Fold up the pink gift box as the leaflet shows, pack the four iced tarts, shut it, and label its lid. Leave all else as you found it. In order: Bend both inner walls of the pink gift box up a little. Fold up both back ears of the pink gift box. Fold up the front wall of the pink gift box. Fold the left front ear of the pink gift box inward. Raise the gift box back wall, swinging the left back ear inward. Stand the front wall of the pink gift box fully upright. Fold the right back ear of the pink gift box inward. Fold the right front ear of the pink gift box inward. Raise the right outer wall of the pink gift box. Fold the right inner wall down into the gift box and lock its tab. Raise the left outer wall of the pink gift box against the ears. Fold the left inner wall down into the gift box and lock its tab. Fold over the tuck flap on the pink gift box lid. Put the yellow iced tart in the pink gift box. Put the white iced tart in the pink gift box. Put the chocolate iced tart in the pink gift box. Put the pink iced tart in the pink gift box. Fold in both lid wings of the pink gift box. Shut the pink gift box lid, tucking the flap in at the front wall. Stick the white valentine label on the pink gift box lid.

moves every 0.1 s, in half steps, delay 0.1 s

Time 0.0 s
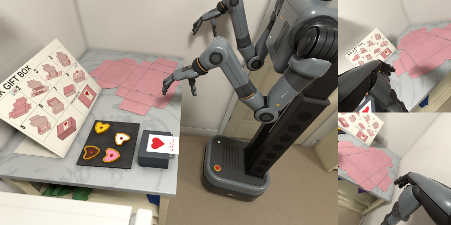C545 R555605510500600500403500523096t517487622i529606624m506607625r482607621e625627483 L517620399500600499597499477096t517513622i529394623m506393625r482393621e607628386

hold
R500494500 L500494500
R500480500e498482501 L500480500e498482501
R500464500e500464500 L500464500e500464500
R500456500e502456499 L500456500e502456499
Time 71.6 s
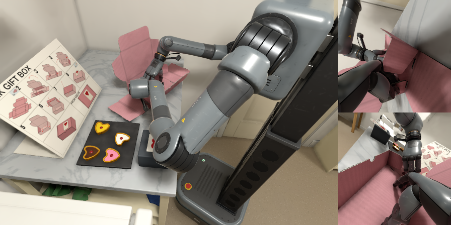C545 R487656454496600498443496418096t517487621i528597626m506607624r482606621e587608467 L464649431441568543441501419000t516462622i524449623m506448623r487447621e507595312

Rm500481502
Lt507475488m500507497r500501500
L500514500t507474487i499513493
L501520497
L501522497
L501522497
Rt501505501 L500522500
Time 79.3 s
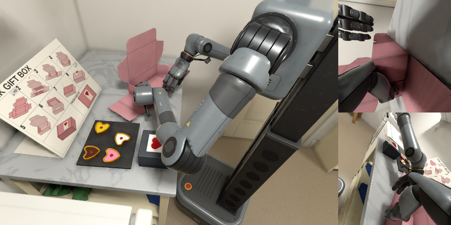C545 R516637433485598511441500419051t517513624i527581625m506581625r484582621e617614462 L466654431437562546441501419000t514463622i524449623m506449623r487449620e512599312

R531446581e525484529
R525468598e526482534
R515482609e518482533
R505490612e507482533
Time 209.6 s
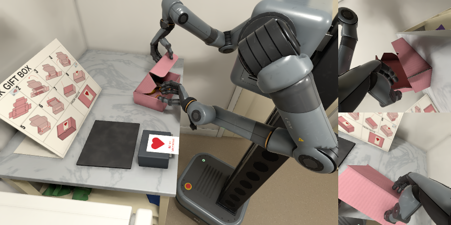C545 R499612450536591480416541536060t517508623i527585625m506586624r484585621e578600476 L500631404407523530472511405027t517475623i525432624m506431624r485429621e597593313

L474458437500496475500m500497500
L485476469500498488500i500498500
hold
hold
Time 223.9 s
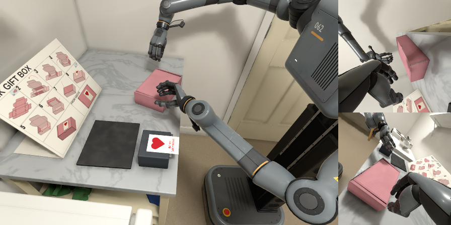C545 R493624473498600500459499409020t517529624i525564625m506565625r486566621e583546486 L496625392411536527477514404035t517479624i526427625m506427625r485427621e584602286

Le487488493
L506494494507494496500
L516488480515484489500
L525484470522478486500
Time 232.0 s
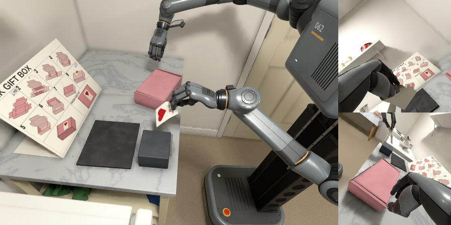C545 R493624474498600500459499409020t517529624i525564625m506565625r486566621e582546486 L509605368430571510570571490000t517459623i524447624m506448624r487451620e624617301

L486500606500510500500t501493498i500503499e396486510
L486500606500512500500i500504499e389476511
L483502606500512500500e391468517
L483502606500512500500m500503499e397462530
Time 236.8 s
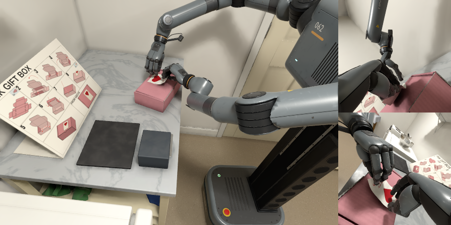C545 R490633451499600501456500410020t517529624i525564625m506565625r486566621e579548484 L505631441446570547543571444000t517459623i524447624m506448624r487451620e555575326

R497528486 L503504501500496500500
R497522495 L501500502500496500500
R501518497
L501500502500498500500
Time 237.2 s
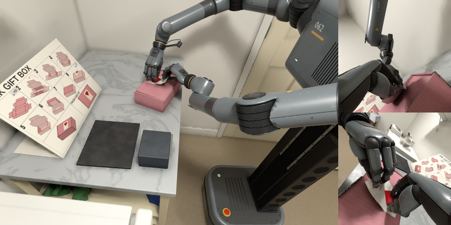C545 R489638448499600501456500410020t518528624i525564625m506565625r486566621e577551482 L505632441444570545545571445000t517459623i524447624m506448624r487451620e556577327

Rt499500500 Lt501494498i500505498
Lt501493498
Lt501492497i500506497m500502499
R504510500 L501502497500498500500
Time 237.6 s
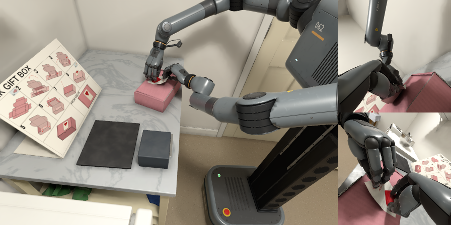C545 R489638448499600501456501410020t517529624i525564625m506565625r486566621e577551482 L506632441444570544545571446000t517459623i524447624m506448624r487451620e556577328

R508514498t499500500 L502506499502494499500
R513516495 L503508501503490496500
R518516495 L501508502501488497500m500503499
R523516492i500501500 L502508503502488499500t502493498
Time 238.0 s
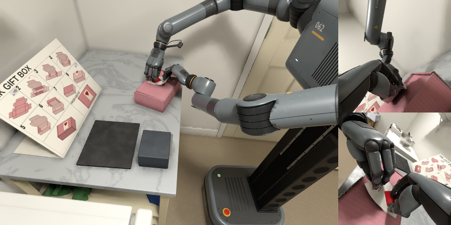C545 R490638448498600501456500410020t515528623i525564625m506565625r486566621e577551482 L506633441443570542549571449000t517458623i524447624m506448624r487451620e558579329

R526516493 L501508502503490498500
R522516495t502500500 L503508501503492498500
Ri500502501
Ri500502501 Lt501496499i500505499m500502499
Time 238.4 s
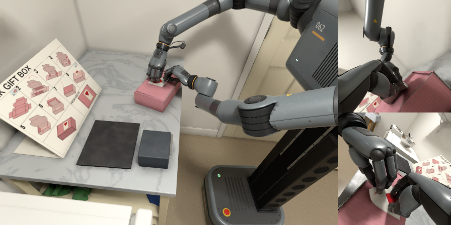C545 R493638446498600501456500410020t515529623i525564624m506565625r486566621e579550484 L507635441440570539553571454000t517458623i524447624m506448625r487451620e560582330

Rt503500501 Lt501495499
L499502503t501494498i500506498
Rt503500501 Lt501497499i500503499m500501499
Lt500500499i500500499m500501500
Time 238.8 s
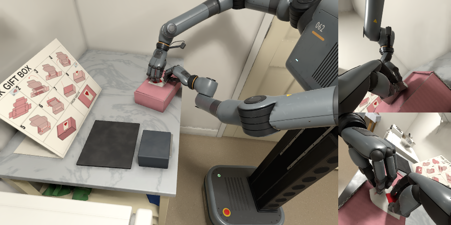C545 R493638446498600501456500410019t515529624i525564625m506565625r486566621e579550484 L506635441440570539553571454000t517458623i524447625m506447625r487451620e560582331

Rt504499500i500503500 Lt500501500i500499500m500499500r500499500
Lt500502500i500498500m500498500r500498500
Lt501503501i500498500m500497500r500497500
Ri500502501 Lt501504501i500497500m500497500r500496500
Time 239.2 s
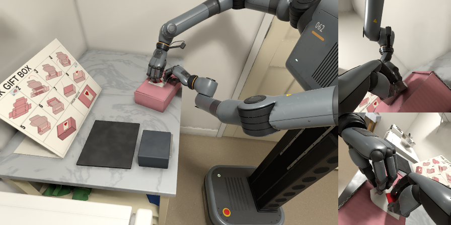C545 R493638446498600501456500410020t517529623i525565624m506565625r486566621e579550484 L506635441440570539553571454000t516459623i524445625m506446625r487449620e560582331

Lt501511501i501493500m500491500r499493500
Lt502513500r499492500
Lt502514500r499491501
Rt502499501 Lt500504500
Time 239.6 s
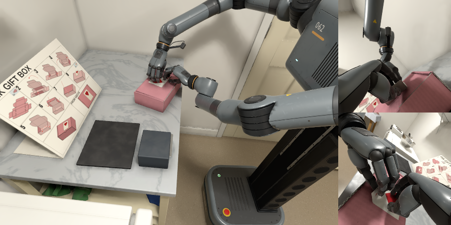C545 R493638446498600501456500410020t518529623i525565625m506565625r486566621e579550484 L507635441441570540553571453014t517469623i525439624m506438625r486442620e560582331

Li500499500
Lt499497501
Rt501498501 L501500497r500499500
L504500495
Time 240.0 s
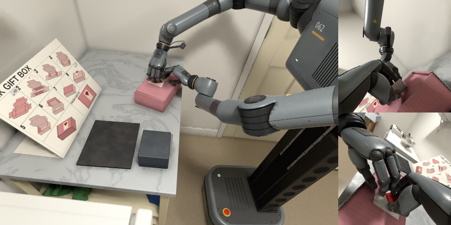C545 R493638446498600501456500410019t518529624i525565625m506565625r486566621e579550484 L507635441441570540553571454017t517470624i525437625m506436625r486437621e560582331

L507500492m500501500
L509498491
Rt500497500i500501500 L513498490t500501500m500500499
L516498487
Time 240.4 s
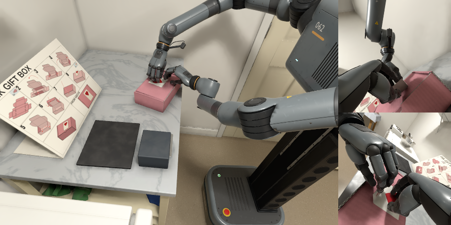C545 R493638446498600501456500410019t518529624i525565625m506565625r486566621e579550484 L509634439440570539553571454016t517469624i525436625m506437625r486437621e560582329

L518498483i500499500m500498500r500499500
L522496481i500499500e492496477
L517496486i500499500
L508498493r500499500
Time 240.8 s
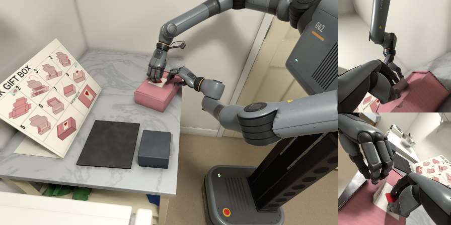C545 R493638446498600501456500410020t517528623i525565624m506565625r486566621e579550484 L513633436441570540553571454019t516470624i525435625m506435625r486436621e559582324

Ri500501501
Rt500498501
hold
hold
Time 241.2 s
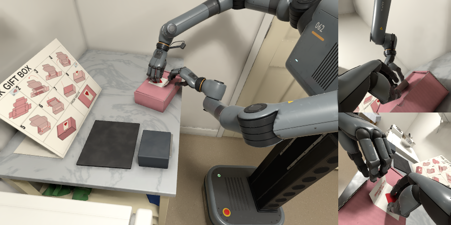C545 R493638446498600501456500410020t517528624i525564625m506565625r486566621e579550484 L514633435440570539553571454018t516470624i525435625m506435625r486435621e558582323

hold
Ri500502500 L497502504
Rt499498500 L496502505
hold
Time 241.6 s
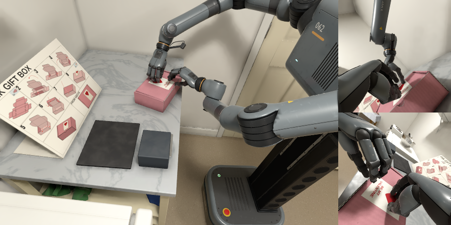C545 R493638446498600501456500410020t517529624i525565625m506565625r486566621e579550484 L514633435440570539553571454018t516470624i525435625m506435625r486435621e558582323

hold
hold
L497490465t500502500i500498500m500498500r500498500
L494482432
L486478421t500506500i500495500m500495500r500495500e482474423
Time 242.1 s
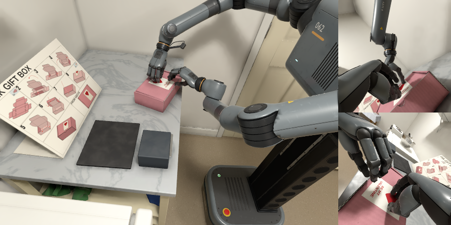C545 R494638446498600501456500410020t517529623i525565625m506565625r486566621e579550484 L514632433440570539553571453019t516471624i525435625m506435625r486435621e558581320

R506514499 L480478427t500502500i500499500m500499500r500499500e484468431
R517514490 L470478434t500506500i501495500m500495500r500495500e488470438
R530514481 L467480441t500501500i500499500m500499500r500499500e493472442
R542514477 L462480444t500507500i501494500m500494500r499494500e495470450
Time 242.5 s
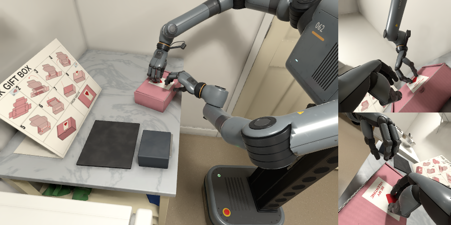C545 R494638445498600501456500410021t515527623i525565625m506565625r486566621e580549484 L510627417440570540553571454027t516475624i525432625m506432625r485431621e554575305

R546514476t503500501 L460478444t501501500i500499500m500499500r500499500
R547514481t504500501 L456478449t501506500i501494500m500494500r499494500
R545514486 L450480455t500501500i500499500m500499500r500499500
R533514502t504501500 L441478460t500506500i501494500m500494500r499494500e496468472
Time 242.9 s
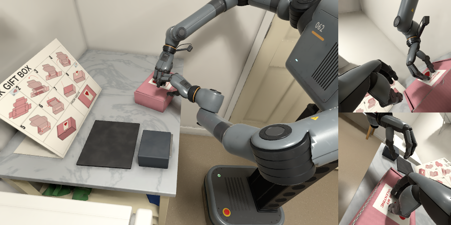C545 R502638440498600501456500410022t515527624i525565625m506565625r486566621e584546487 L501622405440570540553571454035t517479624i526428625m506427625r485427621e554569294

R516514521t504500500 L442480466t500506500i501495500m500494500r500495500
R494512526t504499500 L462490480
R474512528i500497500 L485498494i500497500
R462512526t500499500
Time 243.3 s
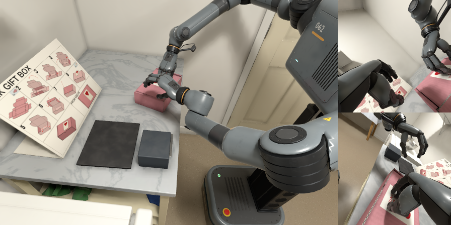C545 R505639442498600500456500410021t519529624i525569625m506565625r486566621e587546488 L491618397440570540553571454048t517485624i526421625m506420625r485421621e553565290

R458512528t499499500m500501500e476512486
R458512528t498499500i500495499
R458512528t498496500i500497499m500503500r500502500
R458512528t497496500
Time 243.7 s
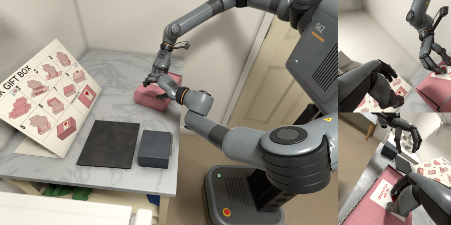C545 R497638446498600500456499410023t520528624i525569626m506565625r486566621e582549485 L491618397440570540553571454050t517486624i527420625m506420625r485420621e553565290

R461508524t497495500i500500499m500503500r500503500
R474492519t496493500i500503500m500504500r500503500
R488470516t496493500i500504500m500504500r500503500
R504444520t499495500i501506500m500505500r500504500
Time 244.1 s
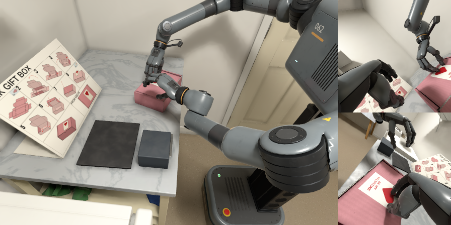C545 R490638450499600501456500410027t517524623i525566624m506569624r485569621e577551482 L490618398440570539553571454050t517486624i527420625m506420625r485420621e553565290

R522432531t500499500m500503500e534456524
R541432548500502500500t501497500i501506500m500504500r500505500e545450528
R552440565500504500500t501498500
R560452574499514498500t500495500i501506500m500505500r499506500
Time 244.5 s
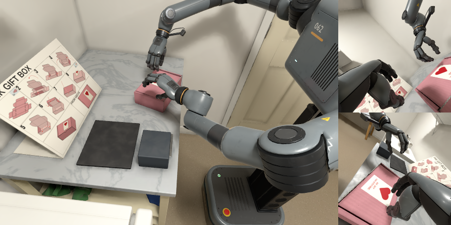C545 R494625457498600501455500411036t516520623i526572624m506573624r485573621e584543487 L490618398440570540553571454050t517486624i527420625m506420625r485420621e553565290

R563462577499524498500t500498500i500502500m500502500r500502500
R568468577499528498500t500495500i500505500m500505500r500505500
R571472575499526498500t500498500i500502500m500502500r500502500
R572480576499524498500t500494500i501506500m500506500r499506500
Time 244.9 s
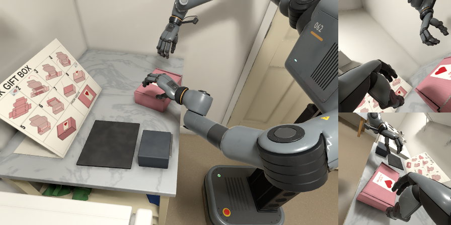C545 R508616473499600501442500418044t517516623i526577624m506577624r485577621e601532492 L490618398441570539553571454050t517486624i527420625m506420625r485420621e553565290

R569488574499522498500
R542496547499514498500
R515500515r500501500
R500500500499500498500
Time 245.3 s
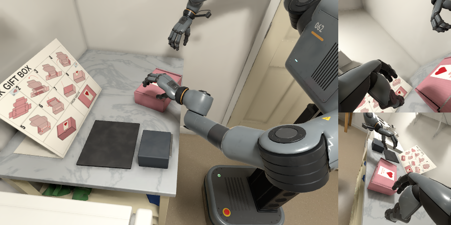C545 R521613488499600500430500428055t517511623i527583624m506583624r484583621e613524493 L490618398440570540553571454050t517486624i527420625m506420625r485420621e553565290

hold
hold
hold
hold
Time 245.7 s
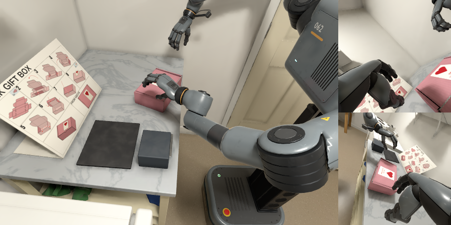C545 R521613487500600500430500428056t516511623i527583624m506583624r484583621e613524493 L490618398441570539553571454050t517486624i527420625m506420625r485420621e553565290

L502498499
L502498499
hold
hold
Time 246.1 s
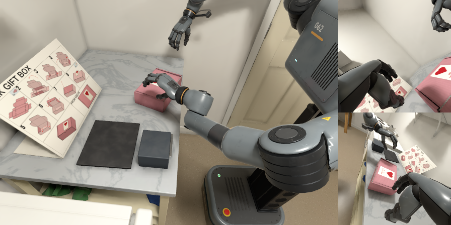C545 R521613488500600500430500428056t516511623i527583624m506583624r484583621e613524493 L490618398441570539553571454050t517486624i527420625m506420625r485420621e553565290

hold
hold
hold
hold
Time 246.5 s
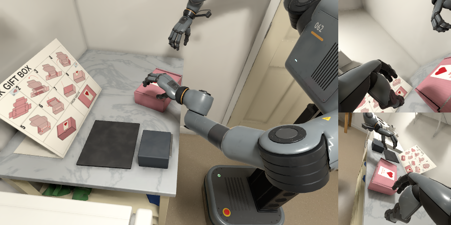C545 R521613488500600500430500428056t516511623i527583624m506583624r484583621e613524493 L490618398440570539553571454050t517486624i527420625m506420625r485420621e553564290

hold
hold
hold
hold
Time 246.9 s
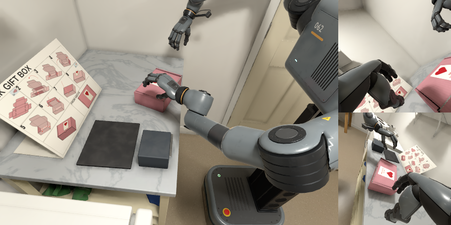C545 R521613488500600500430500428056t516511623i527583624m506583624r484583621e613524493 L490618398440570539553571454050t517486624i527420625m506420625r485420621e553564290

done
